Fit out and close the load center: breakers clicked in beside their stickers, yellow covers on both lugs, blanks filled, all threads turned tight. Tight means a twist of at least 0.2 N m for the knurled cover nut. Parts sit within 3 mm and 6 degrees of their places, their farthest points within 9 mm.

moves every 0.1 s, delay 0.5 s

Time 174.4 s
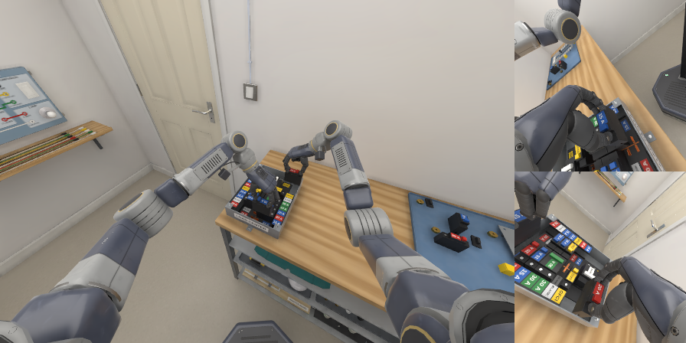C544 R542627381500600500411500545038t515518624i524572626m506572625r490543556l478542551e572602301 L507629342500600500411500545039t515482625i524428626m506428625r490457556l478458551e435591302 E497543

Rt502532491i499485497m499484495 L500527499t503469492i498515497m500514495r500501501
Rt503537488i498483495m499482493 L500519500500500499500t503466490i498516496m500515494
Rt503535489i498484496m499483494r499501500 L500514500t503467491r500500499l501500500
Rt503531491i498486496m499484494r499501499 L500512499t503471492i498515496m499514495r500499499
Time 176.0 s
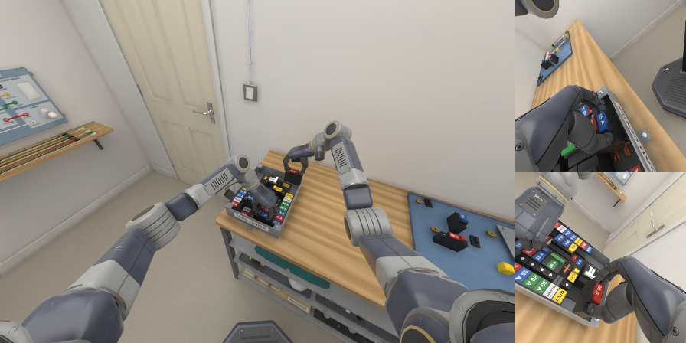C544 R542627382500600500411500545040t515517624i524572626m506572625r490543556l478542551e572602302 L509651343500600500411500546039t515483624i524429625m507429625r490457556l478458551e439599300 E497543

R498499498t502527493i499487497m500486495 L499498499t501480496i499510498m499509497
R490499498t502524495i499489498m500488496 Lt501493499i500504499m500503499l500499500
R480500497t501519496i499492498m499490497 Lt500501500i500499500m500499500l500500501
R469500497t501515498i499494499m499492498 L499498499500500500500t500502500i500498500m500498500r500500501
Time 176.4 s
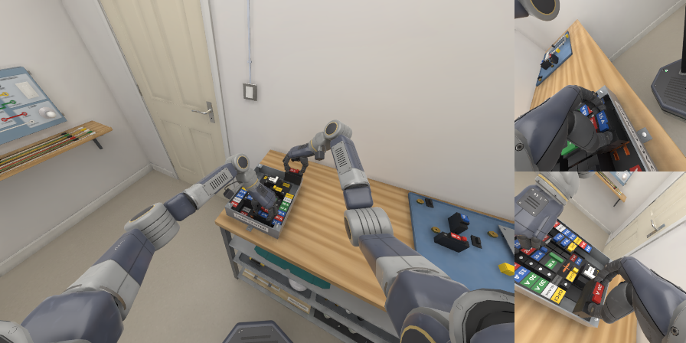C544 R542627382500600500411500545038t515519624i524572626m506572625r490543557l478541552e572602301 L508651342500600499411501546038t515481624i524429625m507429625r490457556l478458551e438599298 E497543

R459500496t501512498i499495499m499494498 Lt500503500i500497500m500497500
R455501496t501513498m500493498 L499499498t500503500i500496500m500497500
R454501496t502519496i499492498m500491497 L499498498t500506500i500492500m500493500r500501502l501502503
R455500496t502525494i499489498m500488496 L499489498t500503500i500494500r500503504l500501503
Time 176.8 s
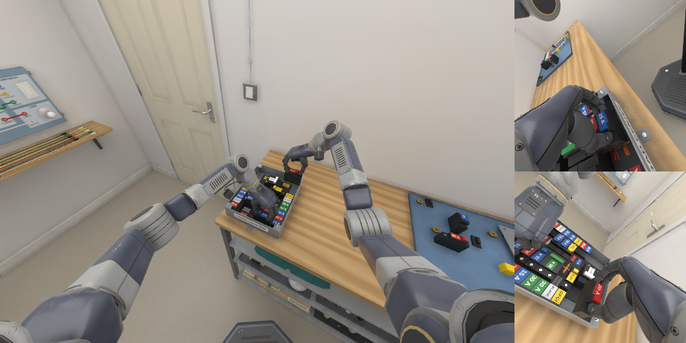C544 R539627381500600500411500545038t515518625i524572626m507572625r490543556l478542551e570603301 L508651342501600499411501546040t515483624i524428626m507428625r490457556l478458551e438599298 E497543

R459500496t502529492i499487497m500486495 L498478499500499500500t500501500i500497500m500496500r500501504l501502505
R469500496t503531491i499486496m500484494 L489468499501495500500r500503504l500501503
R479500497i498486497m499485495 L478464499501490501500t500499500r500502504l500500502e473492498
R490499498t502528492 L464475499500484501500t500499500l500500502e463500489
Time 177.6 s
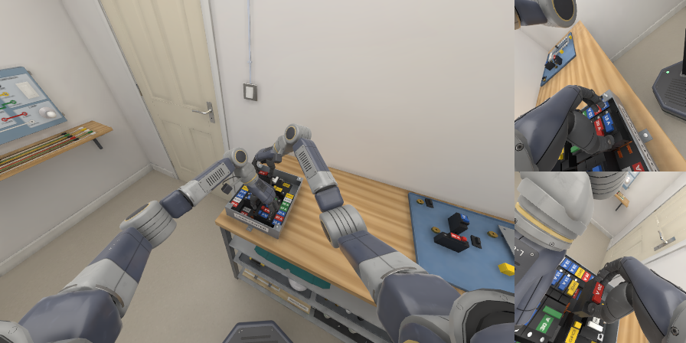C544 R506629379500600500411500545038t515519624i524572625m507572625r490543556l478542551e556604303 L505640342500600500409500541054t515488625i524419626m507419626r490460562l478461556e431596298 E497543

Rt501518496 L476500499499488500500l501500501
L488499499500494501500
Rt501521495m499489496 L497499499
Rt502527493i499488497m499486495
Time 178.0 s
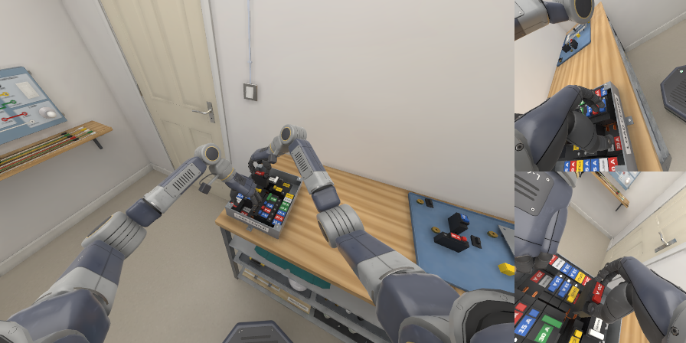C544 R505629379500600500411500545038t515519624i524572626m506572625r490543556l478542551e556604303 L485635342500600500401500512053t515487625i524419626m507419626r490461565l478461558e414602287 E497543

Rt502532491i499485496m499484494
Rt503535490i499484496m500483494
Rt503535489i498484496
R500505500t503534490
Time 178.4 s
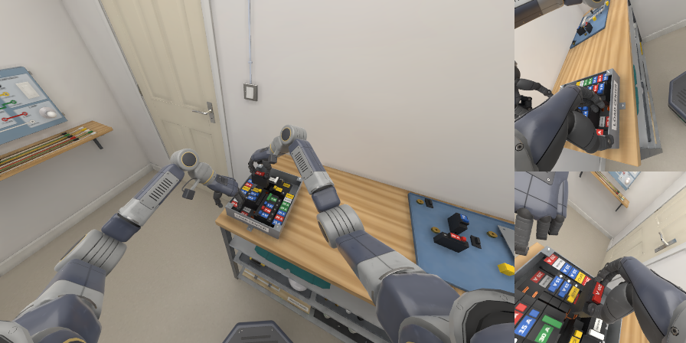C544 R505629379500600500411500545039t515518624i524572626m506572625r490543556l478542551e556604303 L476635342500600500400500497053t515487625i524420626m507419626r491460566l479461559e410604283 E497543

R500515502500499501500t503529492i498487497m499485495
R500525501501498501500t502526494i499489498m499487496
R500531500t502522495i499491498m499489496
R500530498t501518496i499492498m500490497
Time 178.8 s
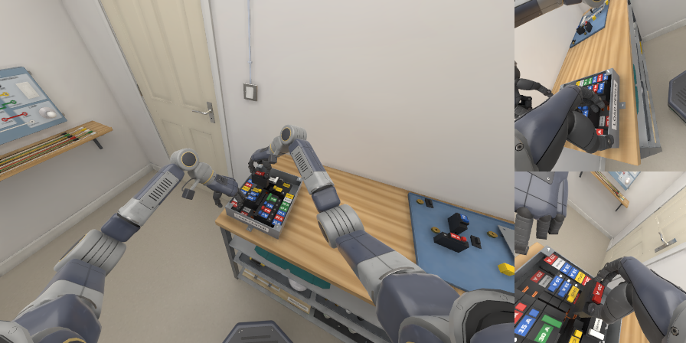C544 R505629379500600500411500545038t514518624i524571625m506572625r490543556l478542551e556604303 L476636342500600500400500497053t515487625i524420626m507419626r491460566l479461559e410603283 E497543

R499523497t501516498i499493499m500491498
R499516497501500501500t501515498
R500512497t502522495i499491498m499489496
R501511498t502524494i499489498m499488496
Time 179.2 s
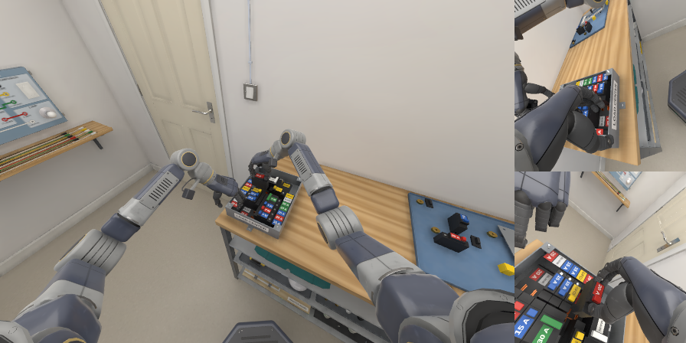C544 R505637380499600500410499544038t515518624i524572626m506572625r490543556l478542551e555606301 L476636342500600500400500497053t515487625i524420626m507419626r491460566l479461559e410603283 E497543

R501513498t502522495i499490498m500489496
R500513499t502522495
R500513498t502523495m500489496
R500516498t502526494i499489498m499488496
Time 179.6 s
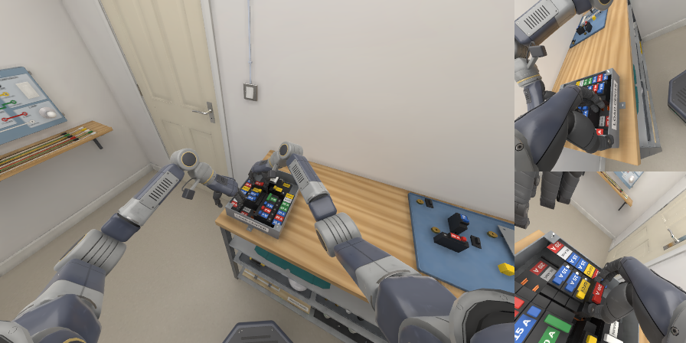C544 R504647380498600501410498544039t514518625i524572626m506572626r490543556l478542551e555610299 L476636342500600500400500497053t515487625i524420626m507419626r491460566l479461559e410603283 E497543

Rt503532492i498485496m499486496
R500511498t503535490i498484496m499484495
R500503498
R500499498t503534491m500485495
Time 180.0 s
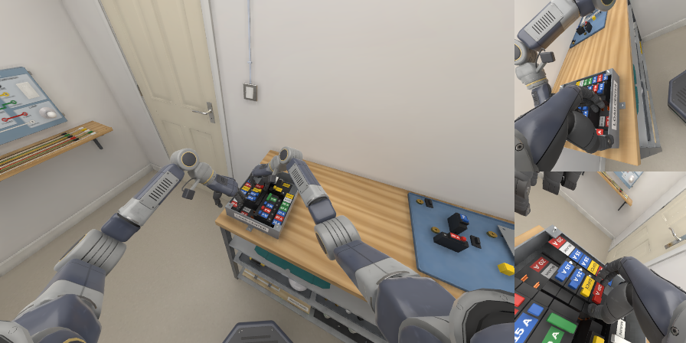C544 R504651380498600502410498544039t515517624i524571626m507571625r490543556l478542551e554610299 L476635343500600500400500497053t515487625i524420626m507419626r491460566l479461559e410603284 E497543

R501498498t503531492i499486496m500487495
Rt502527494i499489497m500489496
Rt502521496i499492498m500492497
Rt501516497i499493498m500494498
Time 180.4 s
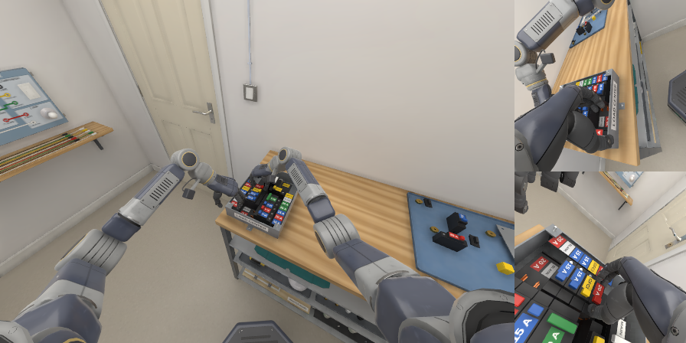C544 R504651381499600501410499544038t514517624i523570625m506570625r490543556l478542551e554610300 L476636343500600500400500497053t515487625i524420626m507419626r491460566l479461559e410604284 E497543

R500499498t501508499i500496499m500496499 L498500504500499500500
Rt500499500i500499500m500499500 L495500514500496500500
Rt500498500i500501500m500501500 L491499527500492500500
Rt500497500i500502500m500502500 L486499538501489500500
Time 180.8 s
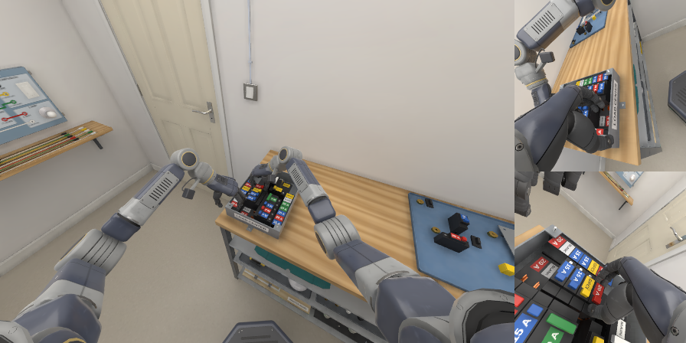C544 R505651380499600501410498544038t515517624i524571625m506571625r490543556l478542551e555610298 L476635342500600500400500497053t515487625i524420626m507419626r491460566l479461559e410603283 E497543

Rt500497500i500503500m500503500 L483499544501488500500e509483518
Rt501494500i500508500m500508500r500499502l500499501 L483500546500487500500e512480520
R501493499t501497500r500497503l501497503 L486499540500489500500
R501482499t501500500r500498506l501498506 L490499529501492500500
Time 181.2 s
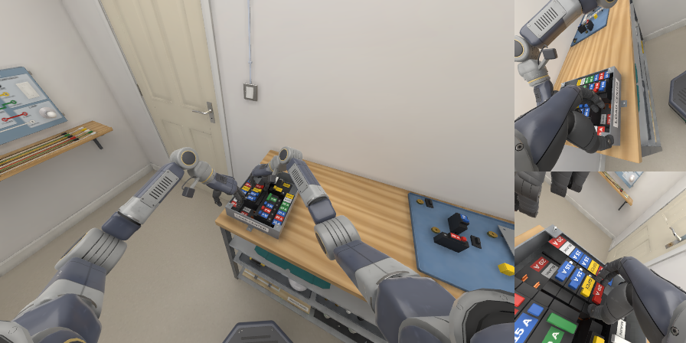C544 R504651380498600501410498544041t514516624i524572626m506572626r490543556l478542551e555610298 L474636347500600499400500493053t515487625i524420626m507419626r491460566l479461559e411602285 E497543

R507470500499504499500t500502500r500499504l501499504 L495499516501495500500
R518463502499510499500t500502500l500500503e511492506 L498499505
R532469506500517499500r500501504l500500502
R544485509500524500500
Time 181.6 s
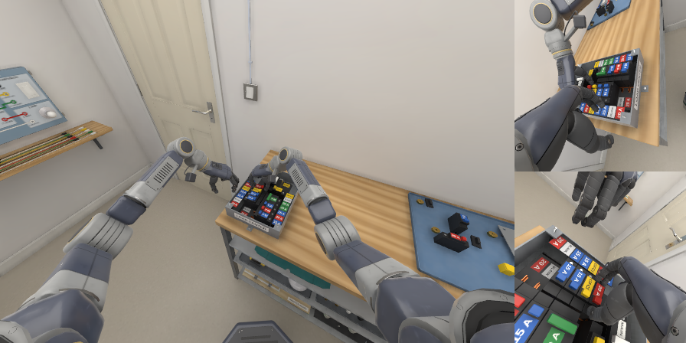C544 R504650380498600501410498544051t515511625i524577626m506577626r490542557l478542551e555610298 L467636366500600499403500475053t515487625i524420626m507419626r491460566l479461559e416594293 E497543

R551498511499529500500r500500502l501500502
R554501512499530500500r500500502
R553500512500529500500r500499501l501500501
R553501511500529499500l500500501
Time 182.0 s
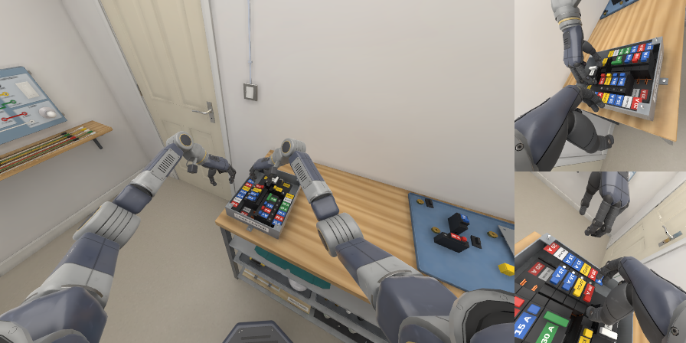C544 R510638381499600501415499553053t515512624i524580626m506581626r490541562l478540556e560609299 L465635373501600499405501469053t515487625i524420626m507419626r491460566l479461559e418593295 E497543

R553501511500529499500
R552501511500530500500
R552500511500529500500
R551500511501529499500
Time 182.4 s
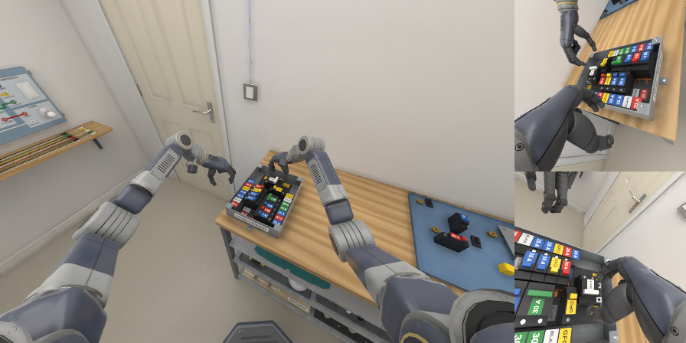C544 R532636386499600500445500583053t515512624i524580626m506581626r490541565l479540558e566612295 L465635373501600500405500469053t515487625i524420626m507419626r491460566l479461559e417593295 E497543

R544500509501525499500
R533500507500518499500
R519499504500511499500
R507499500
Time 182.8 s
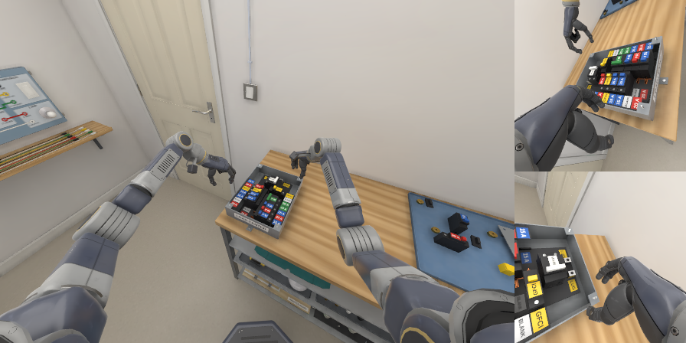C544 R555637392499600500486500599053t515512624i524580626m506581626r490540566l478540559e570613294 L465635373501600500405500469053t515487625i524420626m507419626r491460566l479461559e417593295 E497543

hold
R499499498500500500500
R499499499
hold
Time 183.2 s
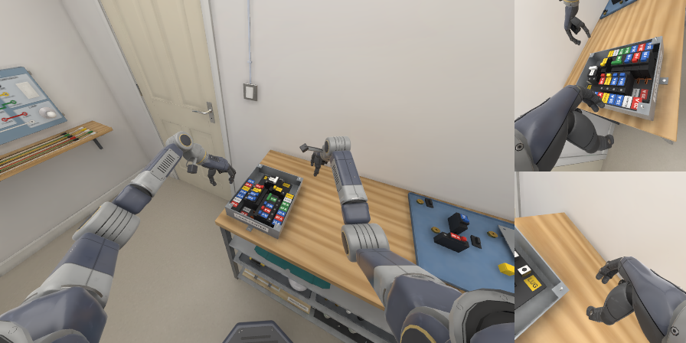C544 R572637396500600500519500598053t515512624i524580626m506581626r490540566l478540559e571610296 L465636373500600500405500469053t515487625i524420626m507419626r491460566l479461559e417593295 E497543

B500498499
B498490494
B497480487
B495469481
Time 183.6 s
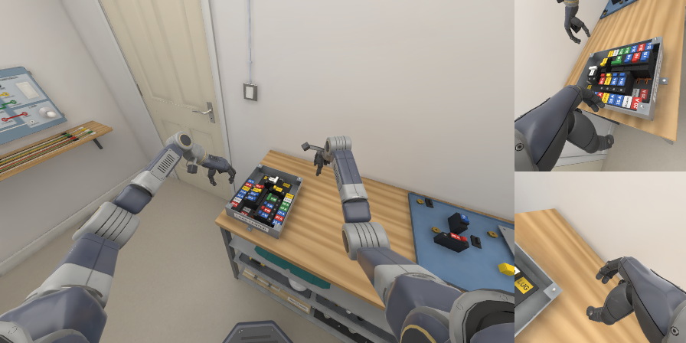C544 R573637396500600500521500598053t515512624i524580626m506581626r490540566l478540559e571610296 L465635373500600500405500469053t515487625i524420626m507419626r491460566l479461559e417593295 E497543

B493460475
B491452470
B490446466
B489441464
B488438462
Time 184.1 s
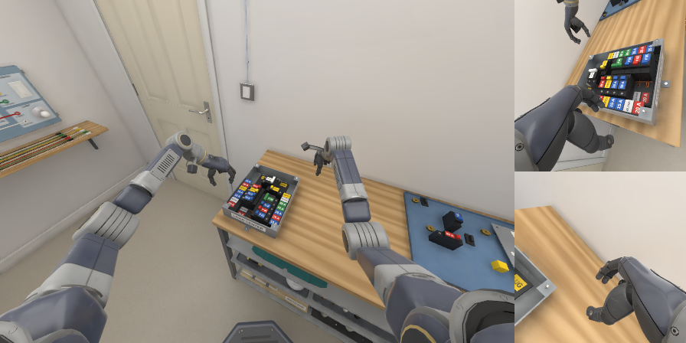C544 R574636396501600500521500598053t515512624i524580626m506581626r490540566l478540559e577610295 L466636373501600500405501469053t515487625i524420626m507419626r491460566l479461559e422593295 E497543

B488437460
B488438460
B489441462
B489445465
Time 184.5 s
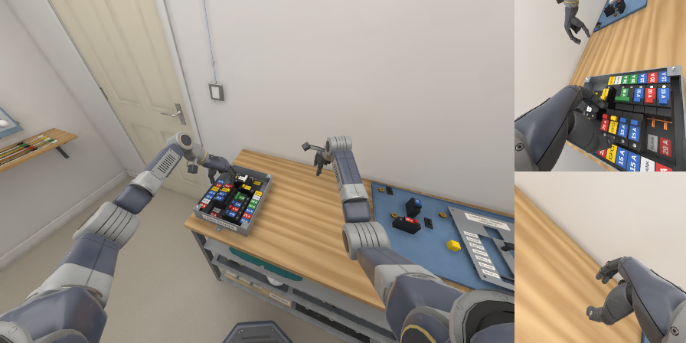C544 R573637396500600500521500598053t515512624i524580626m506581626r490540566l478540559e576610294 L465635372501600500405500469053t515487625i524420626m507419626r491460566l479461559e422593295 E497543

B491450469
B492457474
B494466479
B496476484
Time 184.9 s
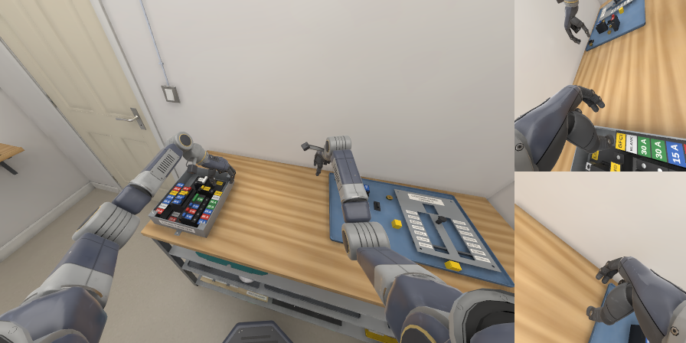C544 R572637396500600500521500598053t515512624i524580626m506581626r490540566l478540559e575610294 L465635372500600500405500469053t515487625i524420626m507419626r491460566l479461559e421593295 E497543

B498487491
hold
hold
hold
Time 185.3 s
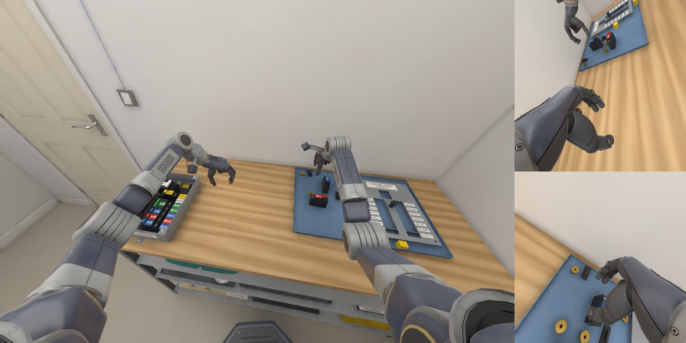C544 R572637396499600500521500598053t515512624i524580626m506581626r490540566l478540559e572610295 L464635373500600500405500469053t515487625i524420626m507419626r491460566l479461559e418593295 E497543

hold
hold
hold
hold
